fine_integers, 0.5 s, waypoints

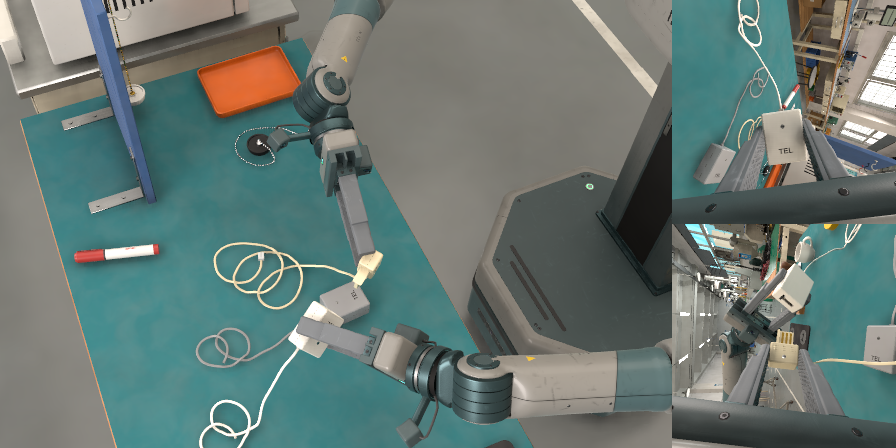R 722 165 167, 14 96 -25, -4 -24 -97, 39. L 827 247 140, 53 -76 -38, 52 -7 85, 49. Camera 1038 789 1254, -23 -52 -82, -92 39 1
72222,16478,16702,-18152,1418,-983,3883,82671,24725,13970,17254,9457,1458,4905

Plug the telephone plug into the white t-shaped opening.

74666,17898,17574,-16273,5397,829,2893,82700,24706,13928,17247,9421,1430,3904
